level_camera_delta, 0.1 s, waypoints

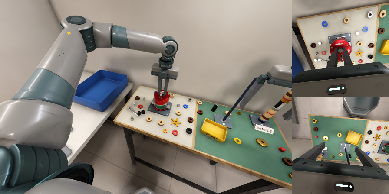R 455 327 283, 0 100 0, -90 0 44, 128. L 94 419 494, 0 100 0, 93 0 -37, 19. Base. Camera 1320, 0 68 74, 100 0 0

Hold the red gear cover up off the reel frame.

R500500500500500500500 L499458500500501500481 B500499500
